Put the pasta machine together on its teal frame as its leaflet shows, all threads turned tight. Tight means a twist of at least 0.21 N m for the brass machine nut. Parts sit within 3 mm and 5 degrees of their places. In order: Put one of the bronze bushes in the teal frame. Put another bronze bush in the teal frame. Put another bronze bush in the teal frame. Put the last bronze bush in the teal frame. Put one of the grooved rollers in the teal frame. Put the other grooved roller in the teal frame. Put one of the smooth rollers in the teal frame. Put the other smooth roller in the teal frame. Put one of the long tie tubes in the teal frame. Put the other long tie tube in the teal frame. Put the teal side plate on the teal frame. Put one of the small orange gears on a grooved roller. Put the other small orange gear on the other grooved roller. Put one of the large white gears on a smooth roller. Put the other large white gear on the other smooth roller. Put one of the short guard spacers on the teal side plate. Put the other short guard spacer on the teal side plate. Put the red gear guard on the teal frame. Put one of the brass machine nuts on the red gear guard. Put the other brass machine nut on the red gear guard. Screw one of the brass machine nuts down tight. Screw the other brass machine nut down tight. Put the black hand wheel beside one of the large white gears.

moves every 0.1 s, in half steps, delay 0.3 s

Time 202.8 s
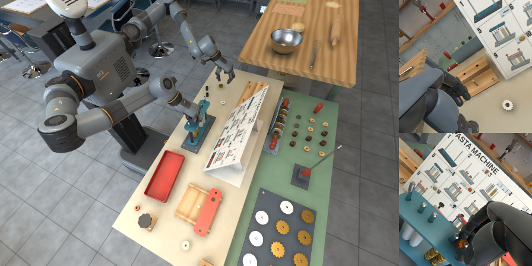C557 R482670375499600501595501470014t516529624i525560626m506561625r486543557e395605317 L526682454500600500405500530038t517480624i526426624m506426624r487459567e450612533

Rt500494500i501508500m500506500r500500502
Rt501493500i501512499m500507500r500499505
Ri501512499r500499505
Rt500497500r500499506
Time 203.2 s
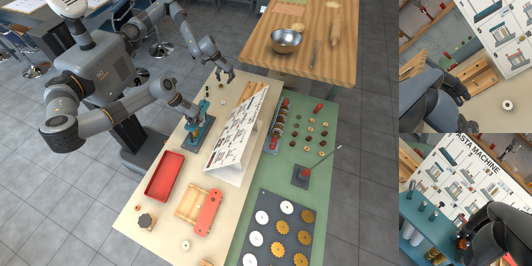C557 R482670375500600501595501470020t516527624i525563625m506565625r487542557e395606317 L526682454500600500405500530038t517480624i526426624m506426624r487459567e450612533

Ri500501500r500499505
Rt500501500i500497501r500500504
Rt500502500i500496501r500500502
Ri500497500r500500502
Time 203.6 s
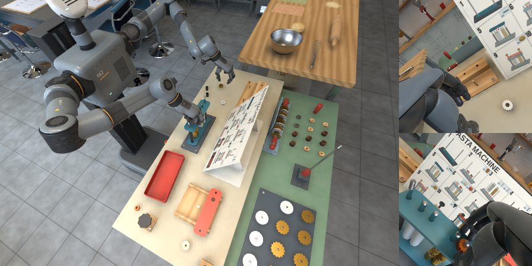C557 R482670375500600501595501470034t517522624i526574624m506570625r487540564e395606317 L526682454500600500405500530038t517480624i526426624m506426624r487459567e450612533

Rr500500502
R500498500t500498500i500501500m500502500r500500502
R498482499t500498500i500502500
R498464496501504498500m500502500
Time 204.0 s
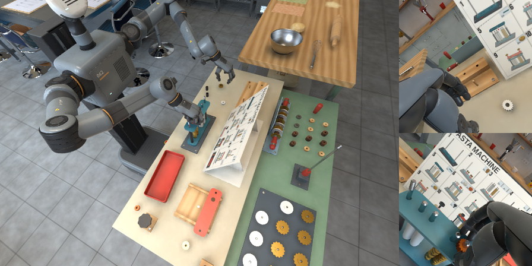C557 R482670375500600501595501470030t517523624i526570625m506570625r487540566e395605318 L526682454500600500405500530038t517480624i526426624m506426624r487459567e450612533

R493446486501516498500e486470500
R484442470500526500500r500500499e480462501
R473462447499532502500
R462488426499536502500
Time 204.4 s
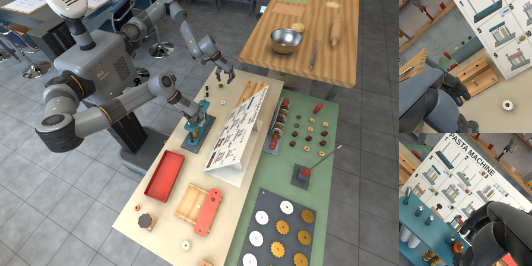C557 R481663373500600501593500464034t517521624i526572625m506572625r487540567e394602317 L526682454500600500405500530038t517480624i526426624m506426624r487459567e450612533

R460512412500536500500
R457528408500534500500
R456538410500532500500e445510478
R456542414499530502500
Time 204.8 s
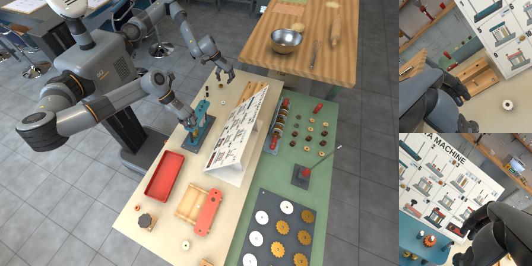C557 R474659358500600501581500441034t517521624i526572625m506572625r487540567e384600314 L526682454500600500405500530038t517480624i526426624m506426624r487459567e450612533

R455542416499528502500
R452544416500530500500
R447544416500532500500
R445544419499530502500
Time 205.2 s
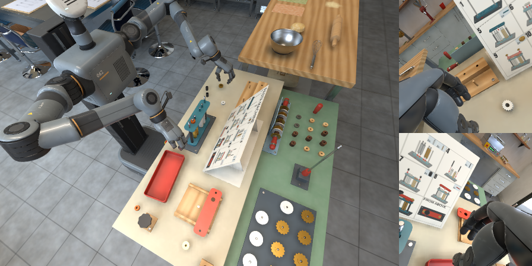C557 R464668339500600501565500424034t517521624i526572625m506572625r487540567e372603309 L526682454500600500405500530038t517480624i526426624m506426624r487459567e450611533

R443544422499532502500
R438546426500532500500e451504499
R433546430500532500500
R430544435499532502500
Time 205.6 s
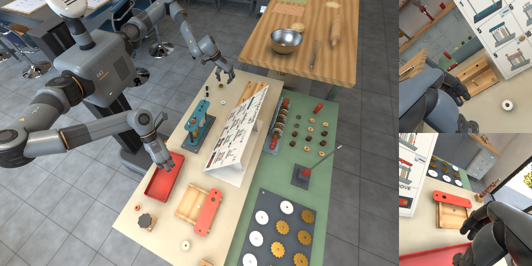C557 R452678321500600501545501411034t517521624i526572625m506572625r487540567e360606307 L526682454500600500405500530038t517480624i526426624m506426624r487459567e450611533

R425544439499534502500
R424544441500534500500
R426546442500530500500
R429548440499528502500
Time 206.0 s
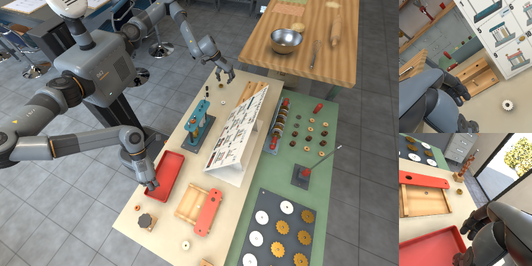C557 R437688306500600501521501402034t517521624i526572625m506572625r487540567e349607308 L526682454500600500405500530038t517480624i526426624m506426624r487459567e450612533

R439548439499524502500
R451544440498518499500
R469538452500512500500
R484526466
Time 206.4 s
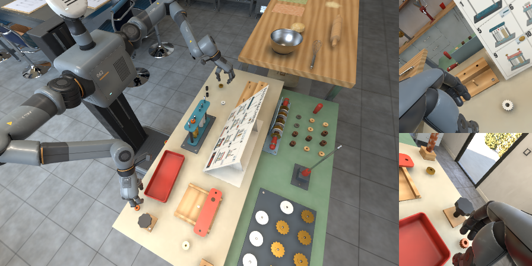C557 R421698293500600501500501400034t517521624i526572625m506572625r487540567e341608309 L526682454500600500405500530038t517480624i526426624m506426624r487459567e450612533

R495512482
R499502494
hold
hold
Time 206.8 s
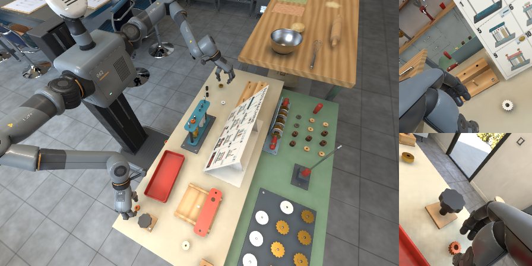C557 R417704285500600501495501400034t517521624i526572625m506572625r487540567e340609309 L526682454500600500405500530038t517480624i526426624m506426624r487459567e450612533

hold
R504508500498500499500
R506518502t500504500i500497500m500497500
R504522500t500506500i500495500m500495500
R501522498i500495500m500495500
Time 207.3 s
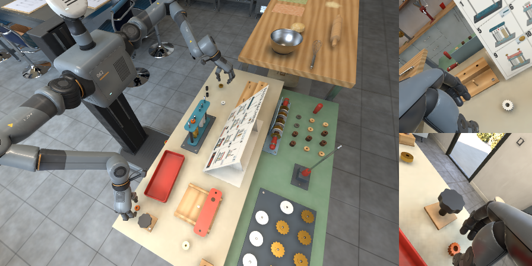C557 R417705285500600501495501400034t517521624i526572625m506572625r487540567e341610309 L526682454500600500405500530038t517480624i526426624m506426624r487459567e450612533

R500522500t500505500i499495500m500494500e517502496
R499518502t500504500i499495500m500494500
R500508500t500505500i499495500m500494500
Rt500505500i499494500m500494500
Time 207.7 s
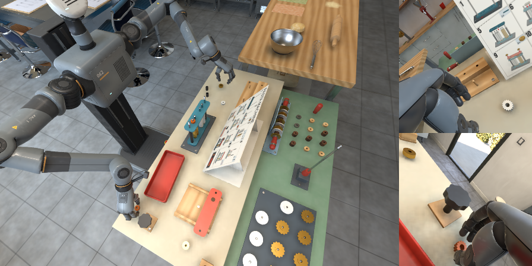C557 R418710285500600501494501400022t517527624i525566625m506566625r487540567e344611308 L526682454500600500405500530038t517480624i526426624m506426624r487459567e450612533

Rt500501500i499494500m500499500
Ri499494499
Rt500504499i500498500m500497499
Rt500509498i500498499m500495498r500500499
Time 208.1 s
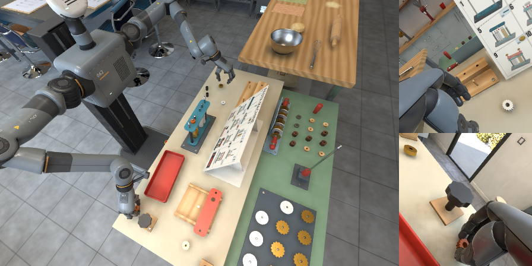C557 R418711285500600500495500400014t517530624i525560625m506562626r487540567e344611307 L526682454500600500405500530038t517480624i526426624m506426624r487459567e450611533

Rt501513497i500496499m500493498r500500497
Ri500496498m500494498
Rr500500497
Ri500495498r500500497
R501500498r500500497
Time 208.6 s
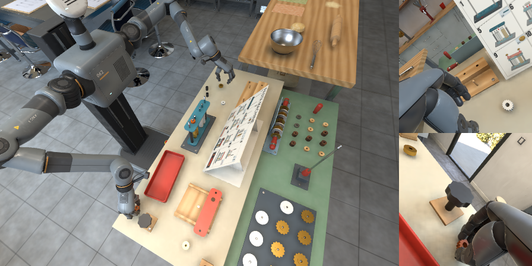C557 R418711285500600500495500400012t517531624i525559625m506561625r487540565e344611307 L526682454500600500405500530038t517480624i526426624m506426624r487459567e450612533

R501484498
R502462501r500500497
R508438510500496500500
R519420519500490500500
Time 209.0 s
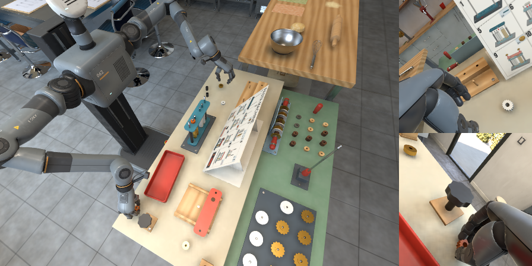C557 R418711285500600501494501400012t517531624i525559625m506561625r487540561e344611308 L526682454500600500405500530038t517480624i526426624m506426624r487459567e450612533

R534416532500484500500r500501498
R547422545500478500500
R558432554500472500500
R563440560501470503500r500502499
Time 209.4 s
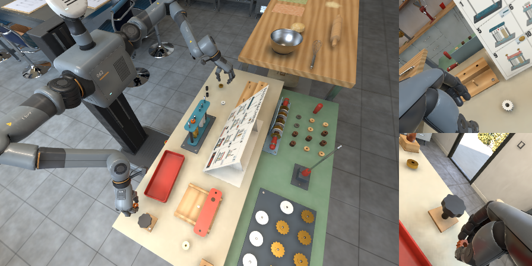C557 R421696288501600500500500400012t517531624i525559625m506561625r487540558e339607310 L526682454500600500405500530038t517480624i526426624m506426624r487459567e450611533

R567448565502468501500
R568454568500466500500
R569458571500466500500
R566462571500466500500e550488497
